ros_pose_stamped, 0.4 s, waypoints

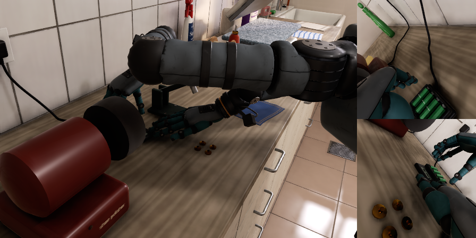R 297 323 -26, 9 25 -96, 15 95 26, 29, tips 56 104 74, 26 142 100, 5 153 102, -18 145 97, -39 121 88. L 348 489 59, -5 5 -100, 37 -93 -7, 94, tips 15 9 124, 21 -98 127, 4 -102 125, -12 -103 122, -28 -102 104. Camera -345 528 449, 83 -23 -50, -24 -97 5
right_pose: {position: {x: 0.2970, y: 0.3227, z: -0.0258}, orientation: {x: 0.079, y: 0.988, z: 0.131, w: 0.038}}
right_gripper: {position: 0.0288}
right_thumb: {thumb_x: 0.0560, thumb_y: 0.1035, thumb_z: 0.0743}
right_index: {index_x: 0.0263, index_y: 0.1415, index_z: 0.0996}
right_middle: {middle_x: 0.0046, middle_y: 0.1531, middle_z: 0.1023}
right_ring: {ring_x: -0.0176, ring_y: 0.1451, ring_z: 0.0972}
right_little: {little_x: -0.0392, little_y: 0.1209, little_z: 0.0880}
left_pose: {position: {x: 0.3479, y: 0.4886, z: 0.0587}, orientation: {x: -0.981, y: -0.190, z: 0.020, w: 0.030}}
left_gripper: {position: 0.0939}
left_thumb: {thumb_x: 0.0151, thumb_y: 0.0089, thumb_z: 0.1239}
left_index: {index_x: 0.0206, index_y: -0.0976, index_z: 0.1266}
left_middle: {middle_x: 0.0038, middle_y: -0.1023, middle_z: 0.1254}
left_ring: {ring_x: -0.0123, ring_y: -0.1028, ring_z: 0.1217}
left_little: {little_x: -0.0284, little_y: -0.1017, little_z: 0.1038}

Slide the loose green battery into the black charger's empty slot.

right_pose: {position: {x: 0.2969, y: 0.3209, z: -0.0301}, orientation: {x: 0.080, y: 0.989, z: 0.118, w: 0.036}}
right_gripper: {position: 0.0139}
right_thumb: {thumb_x: 0.0560, thumb_y: 0.1035, thumb_z: 0.0744}
right_index: {index_x: 0.0273, index_y: 0.1437, index_z: 0.0962}
right_middle: {middle_x: 0.0055, middle_y: 0.1433, middle_z: 0.1120}
right_ring: {ring_x: -0.0176, ring_y: 0.1452, ring_z: 0.0971}
right_little: {little_x: -0.0396, little_y: 0.1229, little_z: 0.0848}
left_pose: {position: {x: 0.3474, y: 0.4886, z: 0.0543}, orientation: {x: -0.948, y: -0.318, z: -0.010, w: 0.011}}
left_gripper: {position: 0.0940}
left_index: {index_x: 0.0209, index_y: -0.1019, index_z: 0.1251}
left_middle: {middle_x: 0.0037, middle_y: -0.1022, middle_z: 0.1250}
left_little: {little_x: -0.0284, little_y: -0.1019, little_z: 0.1041}
